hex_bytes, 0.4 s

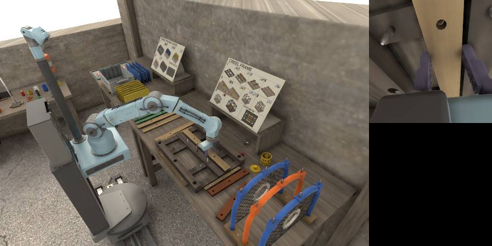R 95 911 939, 1 100 1, -84 1 -54, 39. Base. Camera 950, -5 60 80, 100 8 0

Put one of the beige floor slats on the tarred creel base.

8007F6806800800800404800800800
